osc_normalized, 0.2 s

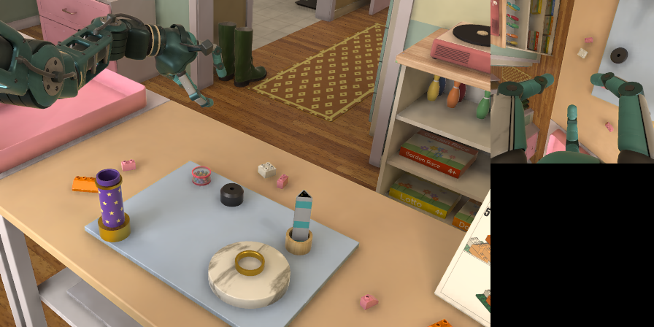R 719 -87 1012, 46 -41 -79, -59 53 -62, 67, tips 0 -42 152, 36 21 153, -36 21 153. Camera -255 -464 1519, 80 23 -56, 30 -95 3

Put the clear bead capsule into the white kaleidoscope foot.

[-0.001, 0.002, -0.118, 0.000, 0.000, 0.000, 0.09, 0.000, 0.000, 0.000, 0.000, 0.000, 0.000, 0.000, 0.000, 0.000]
